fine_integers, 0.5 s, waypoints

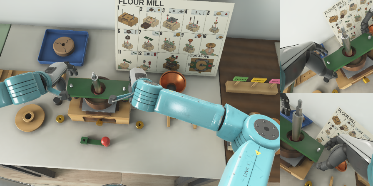R 480 -87 156, 0 15 -99, 100 1 1, 65, tips 16 6 125, 23 88 126, 6 86 125. L 472 117 177, 1 -21 -98, -100 -2 0, 78, tips 15 0 125, 24 -93 125, 6 -93 126. Base. Camera 119 -123 918, 42 1 -91, 6 -100 2
48024,-8745,15559,-21276,-21580,-1721,6522,1558,649,12480,2341,8755,12587,609,8589,12540,47166,11739,17691,21351,-20888,2339,7791,1524,-7,12478,2409,-9276,12542,622,-9321,12560,0,0,0

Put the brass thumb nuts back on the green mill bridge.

42949,-12299,7803,-21971,-22088,-444,4710,1553,1393,12484,2340,7745,12591,607,7761,12546,42212,16769,13051,21874,-21737,1003,5031,1521,-1133,12476,2409,-7770,12543,619,-7729,12566,-6,4,0
